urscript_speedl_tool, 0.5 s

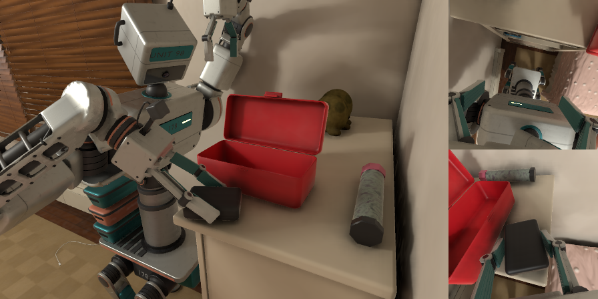R -34 271 424, 76 64 -11, -14 0 -99, 74. L -8 63 888, 0 100 0, -49 0 -87, 144. Camera 635, -2 38 92, 100 5 0

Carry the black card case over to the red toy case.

speedl(in_tool([0.006, 0.001, -0.006, 0.00, 0.00, 0.00]), a=5) # right
rq_move(102) # right
speedl(in_tool([0.000, 0.000, 0.000, 0.00, 0.00, 0.00]), a=5) # left
rq_move(0) # left
